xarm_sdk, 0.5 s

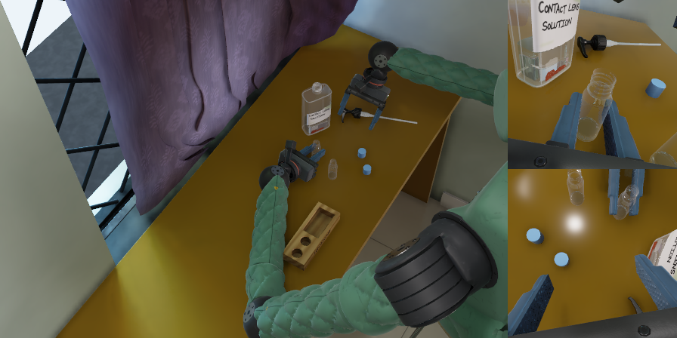R 748 -219 118, -8 47 -88, 89 44 16, 90. L 774 -93 32, 22 -92 -31, -97 -23 0, 24. Base. Camera -254 763 1860, 49 -30 -82, -58 -81 -5
right.set_servo_cartesian([747.7, -219.0, 118.2, 169.9, -27.0, 120.9])
right.set_gripper_position(696)
left.set_servo_cartesian([774.4, -93.4, 32.3, -179.2, -71.8, -77.2])
left.set_gripper_position(185)
base.move(0.0, 0.0, 0.0)

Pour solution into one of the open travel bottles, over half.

right.set_servo_cartesian([784.5, -229.5, 136.5, 165.8, -45.7, 112.3])
left.set_servo_cartesian([774.3, -93.5, 32.3, -179.2, -71.9, -77.2])
left.set_gripper_position(0)
